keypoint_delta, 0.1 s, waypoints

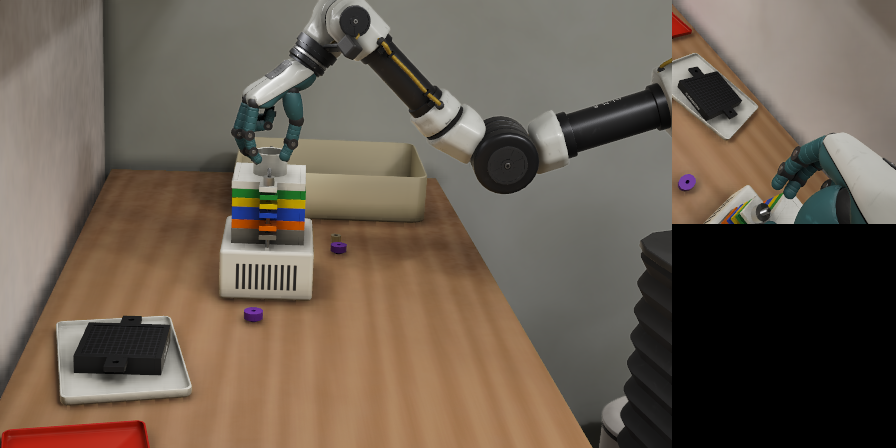R -78 397 1598, 0 100 0, -95 0 -33, 28, tips 15 25 124, 24 68 125, 7 68 125, -10 40 66, -21 39 59. Base. Camera 623, 1 30 95, 100 -5 0

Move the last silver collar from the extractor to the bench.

R500525500495500499503500502t500500500i500500500m500500500r500500499l500501499 B499500500
